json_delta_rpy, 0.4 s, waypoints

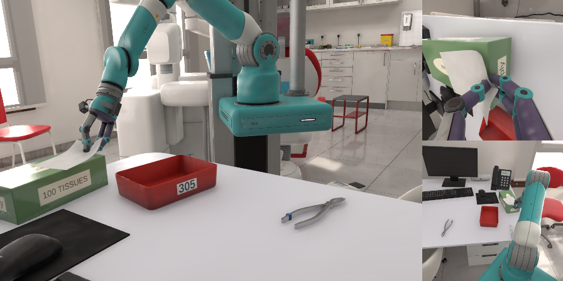R 318 -463 78, 45 -34 -83, -66 50 -56, 0, tips 0 -9 123, 10 2 124, -10 1 124. Camera 1170 -277 293, -96 11 -25, 12 99 -4

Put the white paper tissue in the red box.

{"arm": {"position": {"x": -1.7, "y": 1.8, "z": 29.9}, "rotation": {"roll": 0.1, "pitch": 0.1, "yaw": 0.0}, "thumb": {"thumb_x": 0.0, "thumb_y": 14.8, "thumb_z": -7.8}, "index": {"index_x": 0.0, "index_y": -12.2, "index_z": -6.5}, "middle": {"middle_x": 0.0, "middle_y": -10.7, "middle_z": -5.8}}}
